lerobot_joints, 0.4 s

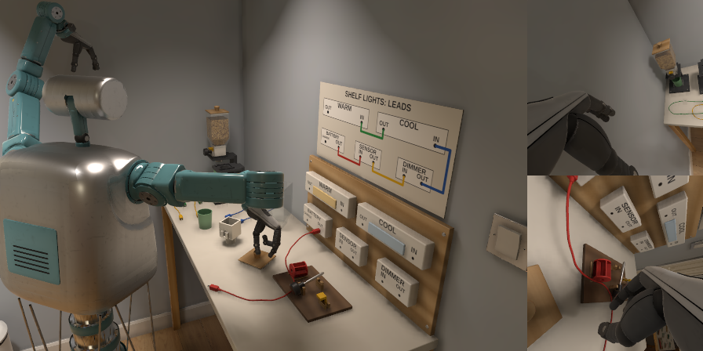R joints 36 97 -46 135 70 -115 124, 225 -490 87, -42 2 -91, -4 -100 0, 13, tips 15 27 124, 16 67 125, 6 44 74. L joints 147 33 -70 45 78 -115 12, 481 342 584, 0 0 -100, -100 0 0, 96, tips 15 12 123, 21 -106 124, 4 -106 125. Torso joints 290. Base. Camera -744 -841 706, 88 32 -34, 34 -94 0
{"right_j1.pos": 36.4, "right_j2.pos": 97.3, "right_j3.pos": -45.6, "right_j4.pos": 134.6, "right_j5.pos": 69.7, "right_j6.pos": -115.2, "right_j7.pos": 124.4, "right_grip.pos": 14, "right_thumb_x.pos": 15.2, "right_thumb_y.pos": 27.4, "right_thumb_z.pos": 124.3, "right_index_x.pos": 15.5, "right_index_y.pos": 67.0, "right_index_z.pos": 125.4, "right_middle_x.pos": 6.0, "right_middle_y.pos": 43.9, "right_middle_z.pos": 74.3, "left_j1.pos": 146.5, "left_j2.pos": 32.9, "left_j3.pos": -70.3, "left_j4.pos": 45.3, "left_j5.pos": 78.4, "left_j6.pos": -115.3, "left_j7.pos": 11.8, "left_grip.pos": 100, "left_thumb_x.pos": 15.1, "left_thumb_y.pos": 12.0, "left_thumb_z.pos": 123.1, "left_index_x.pos": 21.2, "left_index_y.pos": -105.7, "left_index_z.pos": 124.2, "left_middle_x.pos": 4.1, "left_middle_y.pos": -106.2, "left_middle_z.pos": 125.3, "t1.pos": 290.0, "forward.pos": 0.0, "left.pos": 0.0, "turn_left.pos": 0.0}

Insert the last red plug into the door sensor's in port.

{"right_j1.pos": 31.9, "right_j2.pos": 100.5, "right_j3.pos": -44.8, "right_j4.pos": 131.8, "right_j5.pos": 89.2, "right_j6.pos": -111.5, "right_j7.pos": 150.2, "right_grip.pos": 14, "right_thumb_x.pos": 15.4, "right_thumb_y.pos": 26.6, "right_thumb_z.pos": 124.2, "right_index_x.pos": 15.5, "right_index_y.pos": 67.2, "right_index_z.pos": 125.0, "right_middle_x.pos": 5.7, "right_middle_y.pos": 43.9, "right_middle_z.pos": 73.7, "left_j1.pos": 146.6, "left_j2.pos": 32.8, "left_j3.pos": -70.3, "left_j4.pos": 45.3, "left_j5.pos": 78.4, "left_j6.pos": -115.3, "left_j7.pos": 11.8, "left_grip.pos": 100, "left_thumb_x.pos": 15.1, "left_thumb_y.pos": 12.0, "left_thumb_z.pos": 123.1, "left_index_x.pos": 21.2, "left_index_y.pos": -105.7, "left_index_z.pos": 124.2, "left_middle_x.pos": 4.1, "left_middle_y.pos": -106.2, "left_middle_z.pos": 125.3, "t1.pos": 290.1, "forward.pos": 0.0, "left.pos": 0.0, "turn_left.pos": 0.0}
